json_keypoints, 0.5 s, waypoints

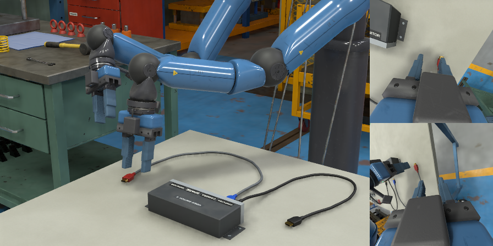R 655 -175 112, 33 52 -79, 15 -85 -50, 36. L 703 21 51, 22 8 -97, 34 -94 0, 42. Camera 1425 1035 594, -61 -71 -33, -75 66 -1
{"right": {"points": [615.2, -237.1, 206.0, 651.2, -150.8, 125.6, 659.7, -198.7, 97.6]}, "left": {"points": [676.5, 11.2, 167.8, 713.1, -7.9, 51.0, 691.9, 50.4, 51.2]}}

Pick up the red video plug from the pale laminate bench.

{"right": {"points": [615.1, -237.0, 206.1, 651.1, -150.7, 125.8, 659.6, -198.6, 97.7]}, "left": {"points": [690.4, -20.5, 167.5, 729.1, -40.0, 50.9, 705.2, 20.5, 51.0]}}
